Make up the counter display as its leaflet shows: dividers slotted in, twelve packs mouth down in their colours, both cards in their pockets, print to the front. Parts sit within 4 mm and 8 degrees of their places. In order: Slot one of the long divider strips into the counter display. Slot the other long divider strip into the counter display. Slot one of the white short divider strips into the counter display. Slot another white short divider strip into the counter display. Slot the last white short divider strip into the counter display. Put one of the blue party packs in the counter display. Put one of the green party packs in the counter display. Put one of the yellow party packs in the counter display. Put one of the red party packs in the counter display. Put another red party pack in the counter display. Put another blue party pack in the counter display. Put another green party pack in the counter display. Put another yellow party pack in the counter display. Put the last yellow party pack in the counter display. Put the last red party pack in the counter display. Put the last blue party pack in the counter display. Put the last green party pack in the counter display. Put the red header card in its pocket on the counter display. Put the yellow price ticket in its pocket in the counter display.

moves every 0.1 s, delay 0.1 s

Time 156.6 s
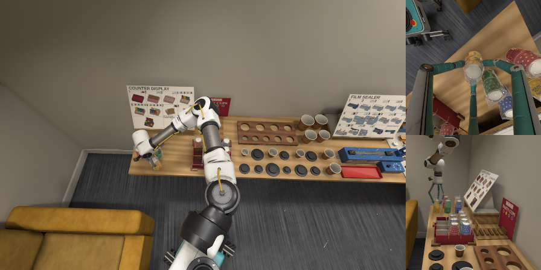C559 R426780366500600500467500594045t500471700i525514700m475514700e506663377 E441560

Rt500511497i485492496m514492496
hold
R500492499
R500482499i487492496m513493496e503491501
R503466500e512485502
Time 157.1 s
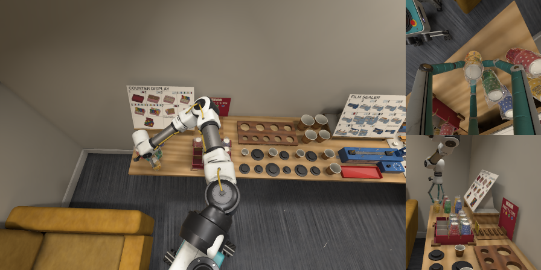C559 R426780366500600499467501594041t500473698i523514699m477513699e506663377 E441560

R510453501e522479504
R523452505501500500500e535480503
R539461509501500499500
R552475513502500497500
R558488515502500497500
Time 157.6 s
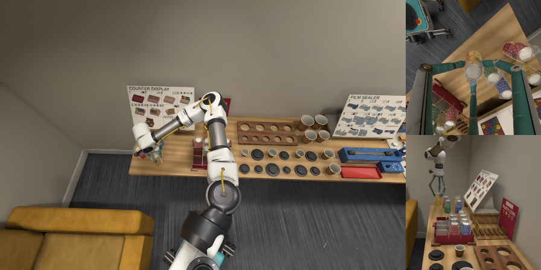C559 R432765368500600500467500594040t500473698i523514699m477513699e517657378 E441560

R560496515503500497500
R561499516503500497500
R561500515503500497500
R561499516502500496500
R560499515502500497500
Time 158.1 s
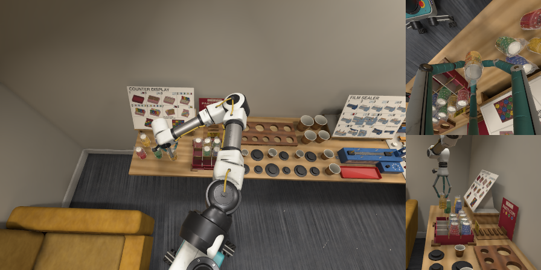C559 R457763376503600504467497594040t500473698i523513699m477513699e540657376 E441560

R560499516503500497500
R560500515503500497500e553505477
R559500515503500497500e550505474
R550502512502500497500e540506477
R535506508
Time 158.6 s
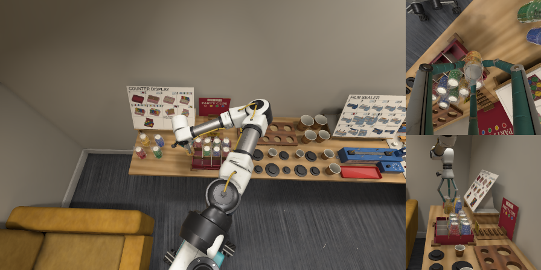C559 R483762384507599508467495594040t500473698i523513699m477513699e563657367 E441560

R519509504
R508507501
R503502500501500499500
hold
hold
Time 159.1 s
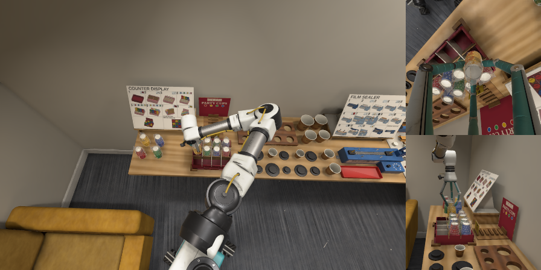C559 R492765386509599509467495594040t500473698i523513699m477513699e569658363 E441560

hold
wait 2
R499499498
hold
hold
Rt500508499m514494496
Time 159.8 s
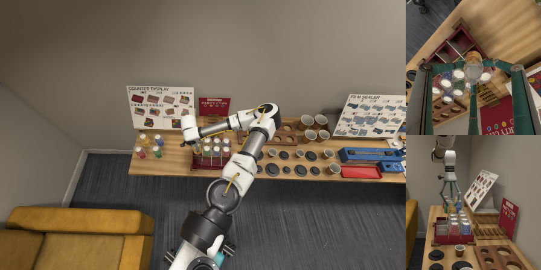C559 R492765386510599509467494594040t500473698i523513699m477513699e569658364 E441560

hold
hold
R500501498
R500505497
R498508495
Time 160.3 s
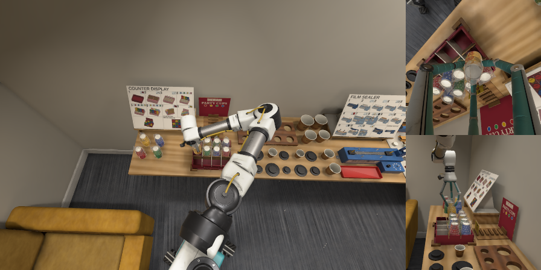C559 R492765386510599509467494594040t500473699i524513699m478513699e569658364 E441560

R497510494500500501500
R501517499497500504500
R507525505495500507500
R510530508493500508500
R509530507494500507500
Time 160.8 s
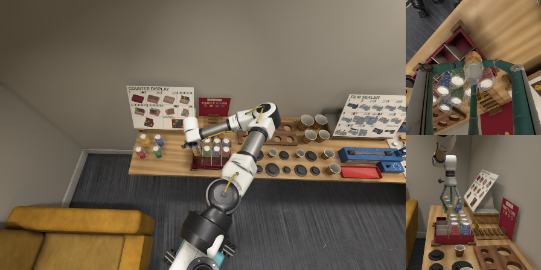C559 R493774387504600504467497594040t500473699i524513699m478513699e568658364 E441560

R505520504i486493496m513493497
hold
R501501499500500501500
hold
hold
